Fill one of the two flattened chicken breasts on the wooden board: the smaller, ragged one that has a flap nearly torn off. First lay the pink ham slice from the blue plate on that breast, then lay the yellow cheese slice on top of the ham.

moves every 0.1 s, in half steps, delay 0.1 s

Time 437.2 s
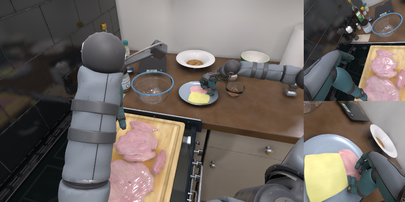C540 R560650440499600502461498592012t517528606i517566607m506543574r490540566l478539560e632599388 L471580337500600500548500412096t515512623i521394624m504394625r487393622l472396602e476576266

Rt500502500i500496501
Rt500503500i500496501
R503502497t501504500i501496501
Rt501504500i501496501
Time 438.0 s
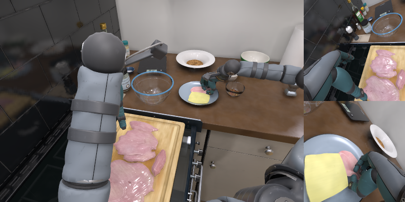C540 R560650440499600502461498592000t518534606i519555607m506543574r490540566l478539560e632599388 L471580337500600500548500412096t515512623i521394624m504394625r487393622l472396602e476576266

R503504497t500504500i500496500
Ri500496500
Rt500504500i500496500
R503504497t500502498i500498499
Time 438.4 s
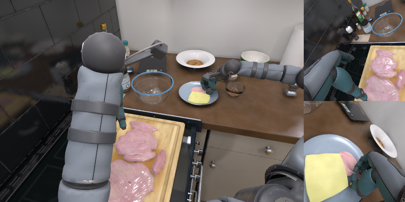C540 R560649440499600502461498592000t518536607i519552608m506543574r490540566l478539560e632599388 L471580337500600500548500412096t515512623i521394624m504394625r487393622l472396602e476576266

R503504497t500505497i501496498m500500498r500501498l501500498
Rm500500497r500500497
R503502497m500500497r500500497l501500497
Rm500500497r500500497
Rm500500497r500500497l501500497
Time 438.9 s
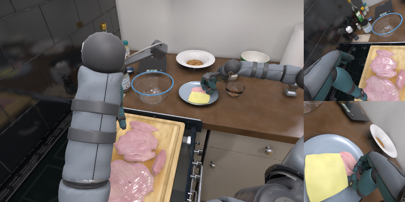C540 R560649440499600502461498592000t518537607i520552608m506543571r490540563l479539557e632599388 L471580337500600500548500412096t515512623i521394624m504394625r487393622l472396602e476576266

Rm500500497r500500497
Rm500500497r500500497l500500498
R504498499m500500497l500501498
R507490502r500501498
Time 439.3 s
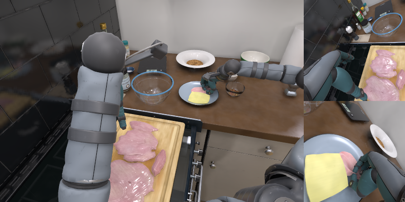C540 R560649440499600501461498592000t518537607i520552608m506544567r490540560l479539554e632599388 L471580337500600500548500412096t515512623i521394624m504394625r487393622l472396602e476576266

R512480507m500501498
R518464512l500501499
R519450516r499501499
R519432516
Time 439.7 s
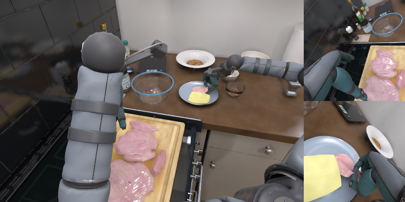C540 R563644442500600501461499592000t518537607i520551608m506544565r490541558l479541553e634597388 L471580337500600500548500412096t515512623i521394624m504394625r487393622l472396602e476576266

R515420510r500501499
R497414490r500501499
R478420467501498502500
R459444443504488505500
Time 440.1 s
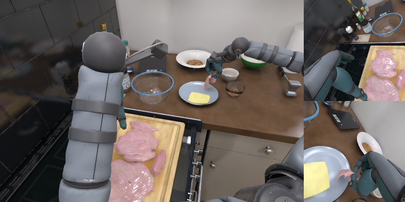C540 R563626442499600501461498592000t518537607i520551608m506545565r490542557l479541552e634590388 L471580337500600500548500412096t515512623i521394624m504394625r487393622l472396602e476576266

R449470427508480508500
R444486418509478510500
R442492416506478509500
R440494417506480509500
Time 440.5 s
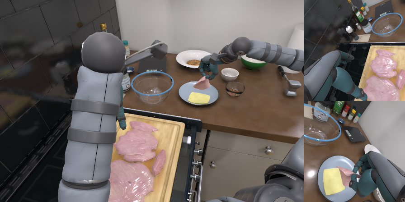C540 R551620426493600507449490585000t518537607i520551608m506545565r490542557l479541552e633588389 L471580337500600500548500412096t515512623i521394624m504394625r487393622l472396602e476576266

R439494415506480509500
R438494417506480509500
R437494420506480509500
R435496422506480509500
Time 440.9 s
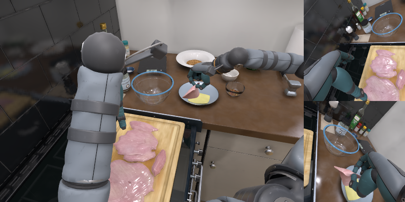C540 R536618408485598511437482576000t518537607i520551608m506545565r490542557l479541552e627589389 L471580337500600500548500412096t515512623i521394624m504394625r487393622l472396602e476576266

R431498423506480509500
R430500426506480509500
R429502430506482509500
R426502433507482511500
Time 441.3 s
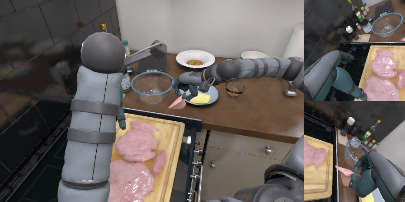C540 R519618392478597513427474564000t518537607i520551608m506545565r490542557l479541552e615589389 L471580337500600500548500412096t515512623i521394624m504394625r487393622l472396602e476576266

R424502434507480511500
R424504436506480509500
R423506438506480509500
R422506441507480511500
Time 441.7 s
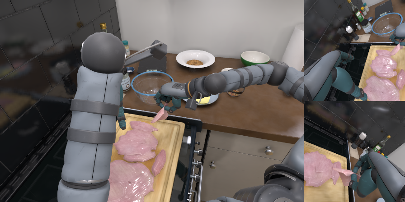C540 R501619378469594514421467551000t518537607i520551608m506545565r490542557l479541552e599591385 L471580337500600500548500412096t515512623i521394624m504394625r487393622l472396602e476576266

R422506441507480511500
R420508443506480509500
R423508446506482509500e441494458
R431506453506484509500
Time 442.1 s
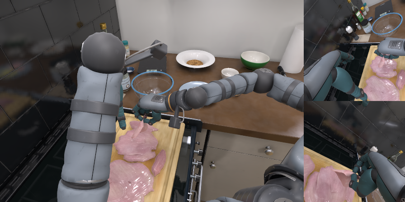C540 R482621365462591514416459536000t518537607i520551608m506545565r490542557l479541552e585592378 L471580337500600500548500412096t515512623i521394624m504394625r487393622l472396602e476576267

R441504458506486509500
R454506467504488507500
R466504476504492505500
R484500488
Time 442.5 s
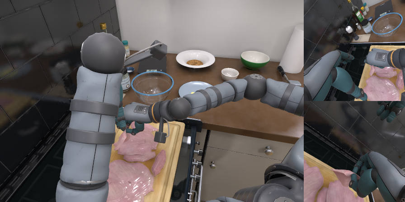C540 R468622356456589513415454526000t518537607i520551608m506545565r490542557l479541552e575592369 L471580337500600500548500412096t515512623i521394624m504394625r487393622l472396602e476576266

R499498496501498502500
hold
hold
hold
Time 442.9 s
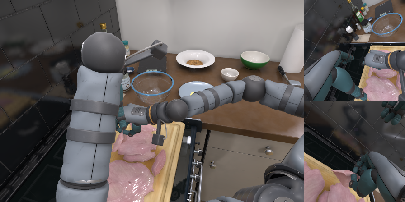C540 R467622355455588513415453525000t518537607i520551608m506545565r490542557l479541552e573592368 L471580337500600500548500412096t515512623i521394624m504394625r487393622l472396602e476576266

hold
hold
hold
hold
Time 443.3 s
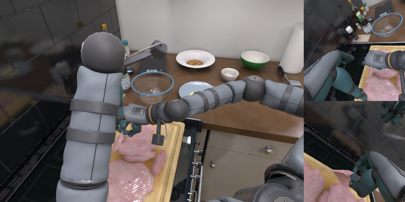C540 R467623355455588513415453525000t518537607i520551608m506545565r490542557l479541552e573592368 L471580337500600500548500412096t515512623i521394624m504394625r487393622l472396602e476576266

hold
hold
hold
R502514501
R504530505500502500500
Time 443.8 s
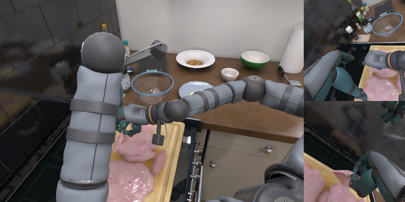C540 R467623355455588513415453525000t518537607i520551608m506545565r490542557l479541552e573592368 L471580337500600500548500412096t515512623i521394624m504394625r487393622l472396602e476576266

R506538509499502498500
R511536511499500496500
R521530517498500492500
R529526521497500488500
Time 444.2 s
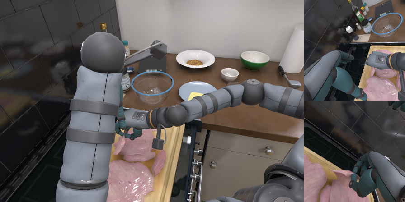C540 R467630357457589513415455525000t518537607i520551608m506545565r490542557l479541552e574596368 L471580337500600500548500412096t515512623i521394624m504394625r487393622l472396602e476576266

R531522523496500486500
R531522523496500486500
R531524521496500485500
R529526521496500485500
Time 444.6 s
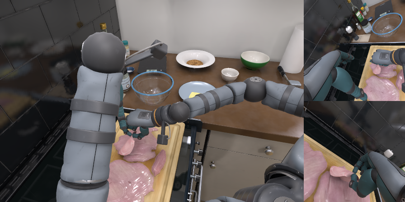C540 R474636362465593510411464527000t518537607i520551608m506545565r490542557l479541552e577596371 L471580337500600500548500412096t515512623i521394624m504394625r487393622l472396602e476576266

R529526521496500486500
R528524519496500486500
R525522516496500486500
R521518517497500488500
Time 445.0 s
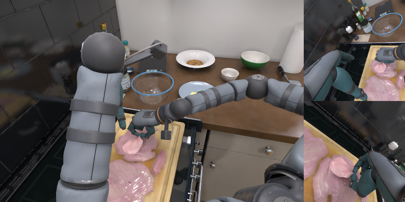C540 R480642367476597507407475528000t518537607i520551608m506545565r490542557l479541552e580595374 L471580337500600500548500412096t515512623i521394624m504394625r487393622l472396602e476576266

R518514512498500492500
R514512506498500494500
R509506504
hold
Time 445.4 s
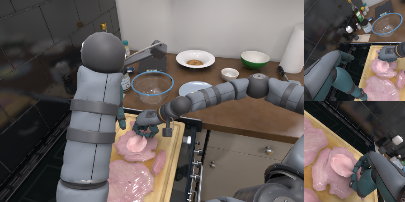C540 R483646370483598505406482528000t518537607i520551608m506545565r490542557l479541552e581595375 L471580337500600500548500412096t515512623i521394624m504394625r487393622l472396602e476576266

hold
R503498497
R503496497
R498488494501500504500
R491476490502500508500
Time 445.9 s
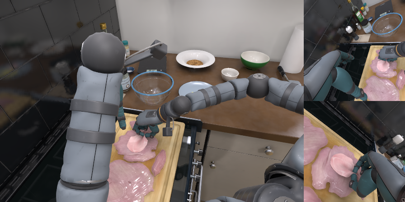C540 R484646370483598505406482528000t518537607i520551608m506545565r490542557l479541552e581595375 L471580337500600500548500412096t515512623i521394624m504394625r487393622l472396602e476576266

R486464485504500514500
R481456482504500515500
R472456483505500517500
R467460484505500519500
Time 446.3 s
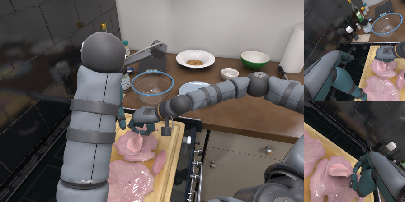C540 R479638367473596508408472528000t518537607i520551608m506545565r490542557l479541552e580593374 L471580337500600500548500412096t515512623i521394624m504394625r487393622l472396602e476576266

R460468490505500519500
R454478492505500517500
R451486495505500517500
R451492497504500515500
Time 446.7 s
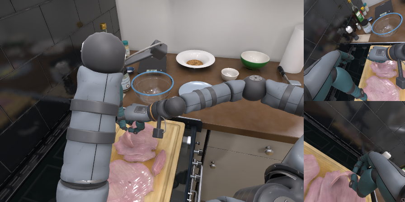C540 R468632365461591512413459526000t518537607i520551608m506545565r490542557l479541552e575593370 L471580337500600500548500412096t515512623i521394624m504394625r487393622l472396602e476576266

R458494497504500514500
R470494496503500512500
R487496497
hold
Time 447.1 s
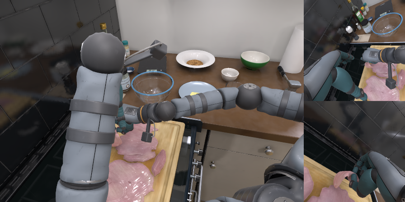C540 R458630365453587514417451525000t518537607i520551608m506545565r490542557l479541552e569596362 L471580337500600500548500412096t515512623i521394624m504394625r487393622l472396602e476576266

hold
hold
hold
hold
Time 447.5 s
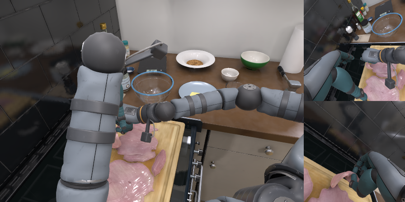C540 R458630365452587514417450525000t518537607i520551608m506545565r490542557l479541552e569596362 L471580337500600500548500412096t515512623i521394624m504394625r487393622l472396602e476576266

hold
hold
hold
hold
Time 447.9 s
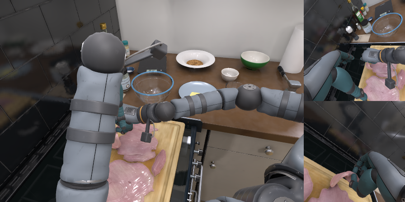C540 R458630365452587514417450525000t518537607i520551608m506545565r490542557l479541552e569596362 L471580337500600500548500412096t515512623i521394624m504394625r487393622l472396602e476576266

hold
hold
hold
hold
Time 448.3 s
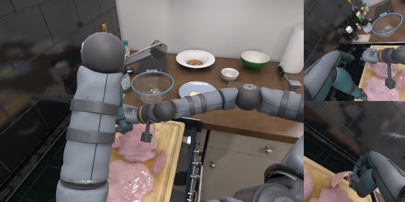C540 R458630365452587514417450525000t518537607i520551608m506545565r490542557l479541552e569596362 L471580337500600500548500412096t515512623i521394624m504394625r487393622l472396602e476576266

hold
hold
hold
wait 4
R513500486
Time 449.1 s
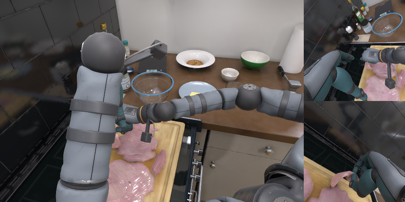C540 R458630365452587514417450525000t518537607i520551608m506545565r490542557l479541552e569596362 L471580337500600500548500412096t515512623i521394624m504394625r487393622l472396602e476576266

R522500475
R527500470499500498500e507512511
R529502469499500496500
R533508476499500496500
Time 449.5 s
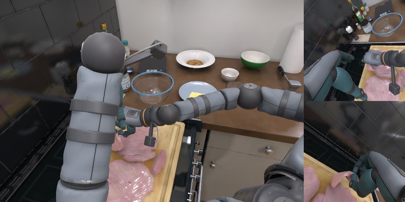C540 R461631361453587514417451525000t518537607i520551608m506545565r490542557l479541552e571597364 L471580337500600500548500412096t515512623i521394624m504394625r487393622l472396602e476576266

R539512489499500496500
R536518503499500496500
R531520516499500496500
R530522525499500496500
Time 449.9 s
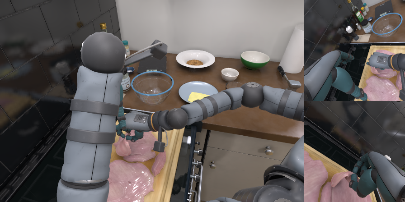C540 R468633358455588514415453525000t518537607i520551608m506545565r490542557l479541552e575599369 L471580337500600500548500412096t515512623i521394624m504394625r487393622l472396602e476576267

R528520526499500496500
R529520523498500492500
R529520521496500486500
R531520521496500485500
